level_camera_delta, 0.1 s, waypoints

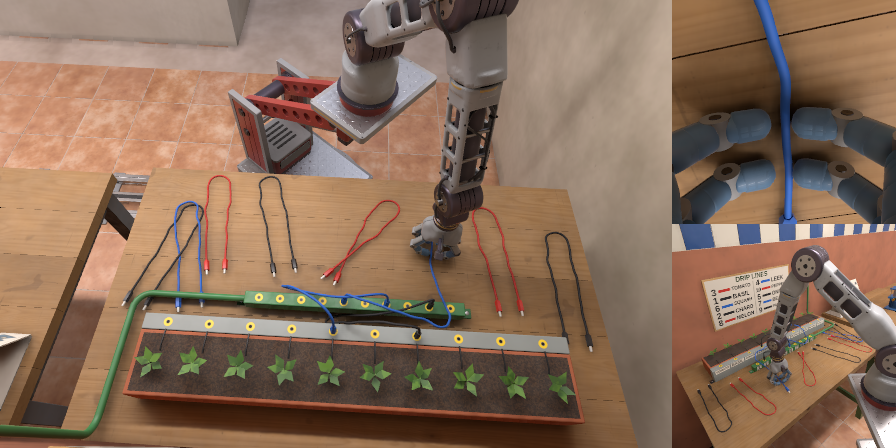R 263 941 455, 0 100 0, -97 0 22, 11, tips 18 -15 130, 18 13 130, -18 13 130, -18 -14 130. Base. Camera 939, 1 87 49, 100 -1 0

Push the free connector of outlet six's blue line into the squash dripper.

R501499500500500500512t500496500i500506501m500506501r500495501 B500501500
